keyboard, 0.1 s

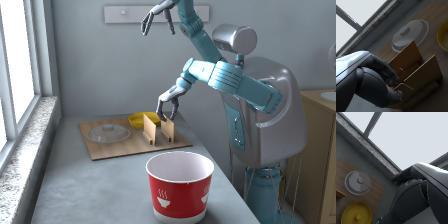R -37 145 1544, 0 100 0, -98 0 -20, 96, tips 15 -12 123, 21 106 124, 4 106 125. L 1 471 1389, 0 100 0, 94 0 34, 18, tips 15 -30 124, 24 -63 126, 6 -64 125. Base. Camera 574, 0 31 95, 100 0 0

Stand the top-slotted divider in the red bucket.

L> f5 x7 thumb 1 -4 -1 index 0 2 -1
